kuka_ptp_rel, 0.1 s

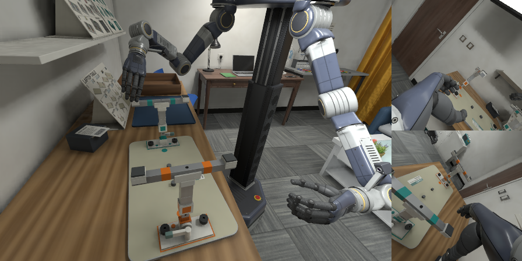R joints 21 48 -34 77 46 -80 -54, 611 -125 1065, 29 -11 -95, 38 93 0, 96, tips 15 -12 123, 21 106 124, 4 106 126, -13 107 122, -28 104 102. L joints 73 42 -46 15 123 -92 -42, 434 447 933, 33 -94 -7, -94 -33 -6, 51, tips 15 -14 124, 21 -80 126, 4 -80 126, -12 -80 122, -27 -82 109. Torso joints 709. Base. Camera 866 513 1298, -58 -64 -51, -76 65 5

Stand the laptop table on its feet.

R: PTP_REL {A1 -0.07, A2 1.10, A3 0.96, A4 -0.18, A5 1.15, A6 -1.30, A7 1.07}
R: GRIP(75.9)
R: SET_thumb({thumb_x 0.0, thumb_y 4.0, thumb_z 0.0})
R: SET_index({index_x 0.0, index_y -5.0, index_z 0.0})
R: SET_middle({middle_x 0.0, middle_y -3.9, middle_z 0.0})
R: SET_ring({ring_x -0.1, ring_y -3.0, ring_z -0.2})
R: SET_little({little_x 0.0, little_y -1.7, little_z 0.7})
L: PTP_REL {A1 0.10, A2 -1.58, A3 -0.43, A4 4.00, A5 -1.03, A6 0.74, A7 2.21}
L: GRIP(49.6)
